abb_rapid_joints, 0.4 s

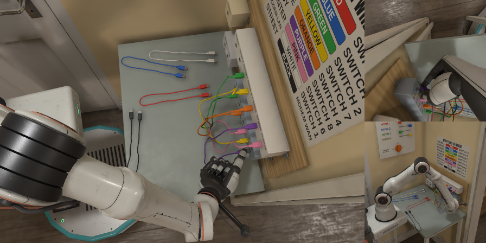R joints 37 44 106 58 58 29, 665 -161 113, 77 64 -9, -11 0 -99, 0, tips 19 53 176, 23 81 178, 10 64 89, -14 61 80, -31 59 72. Torso joints 556. Camera 451 -270 920, 7 32 -95, 97 -24 -1
MoveAbsJ [36.8,44.3,106.2,58.4,58.0,29.1], vmax, fine, tool0;
g_MoveTo 0.0;
Set_thumb [19.0,52.8,176.3];
Set_index [22.6,81.2,178.2];
Set_middle [9.6,63.7,89.4];
Set_ring [-14.3,61.2,79.6];
Set_little [-31.3,58.9,72.4];
Set_torso [555.9];

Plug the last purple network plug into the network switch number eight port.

MoveAbsJ [37.1,43.8,107.2,58.8,57.9,28.2], vmax, fine, tool0;
Set_thumb [22.6,65.6,172.5];
Set_index [24.7,67.8,173.5];
Set_middle [9.5,63.7,89.6];
Set_ring [-14.6,61.7,79.5];
Set_little [-30.6,58.8,73.1];
